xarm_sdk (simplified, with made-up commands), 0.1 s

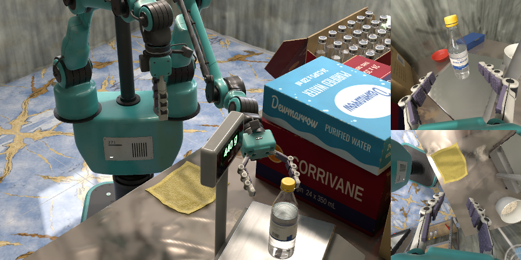R 521 137 334, 0 0 -100, 98 20 1, 58. L 740 415 226, 92 22 -34, 24 -97 0, 104. Camera 1856 182 1137, -83 3 -55, 4 100 0
right.set_servo_cartesian([521.5, 137.1, 333.9, 179.7, -0.2, 101.6])
right.set_gripper_position(427)
left.set_servo_cartesian([739.7, 415.2, 226.0, -179.9, -70.3, 13.5])
left.set_gripper_position(763)

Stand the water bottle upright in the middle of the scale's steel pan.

finish()
